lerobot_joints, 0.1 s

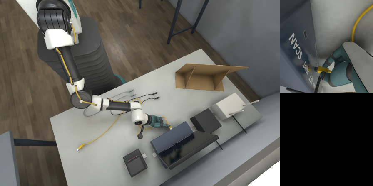R joints -10 47 71 36 -17 -157, 422 -659 839, 92 -40 -3, 0 8 -100, 1, tips 13 36 124, 16 58 126, 7 45 62, -10 43 56, -22 42 51. Torso joints 408. Base. Camera 210 -728 1682, 12 37 -92, 96 -28 1
{"j1.pos": -9.6, "j2.pos": 46.7, "j3.pos": 71.1, "j4.pos": 36.2, "j5.pos": -16.6, "j6.pos": -157.2, "grip.pos": 1, "thumb_x.pos": 13.1, "thumb_y.pos": 35.7, "thumb_z.pos": 124.3, "index_x.pos": 15.8, "index_y.pos": 57.8, "index_z.pos": 125.6, "middle_x.pos": 6.7, "middle_y.pos": 45.4, "middle_z.pos": 62.4, "ring_x.pos": -9.9, "ring_y.pos": 42.8, "ring_z.pos": 56.2, "little_x.pos": -22.0, "little_y.pos": 41.6, "little_z.pos": 50.7, "t1.pos": 407.6, "forward.pos": 0.0, "left.pos": 0.0, "turn_left.pos": 0.0}

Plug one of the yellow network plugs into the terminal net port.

{"j1.pos": -9.3, "j2.pos": 46.6, "j3.pos": 70.5, "j4.pos": 36.6, "j5.pos": -16.1, "j6.pos": -158.1, "grip.pos": 0, "thumb_x.pos": 16.4, "thumb_y.pos": 53.5, "thumb_z.pos": 118.3, "index_x.pos": 18.8, "index_y.pos": 39.7, "index_z.pos": 118.6, "middle_x.pos": 6.5, "middle_y.pos": 44.9, "middle_z.pos": 62.8, "ring_x.pos": -10.0, "ring_y.pos": 42.6, "ring_z.pos": 56.1, "little_x.pos": -21.7, "little_y.pos": 41.6, "little_z.pos": 50.6, "t1.pos": 407.5, "forward.pos": 0.2, "left.pos": 0.0, "turn_left.pos": 0.0}
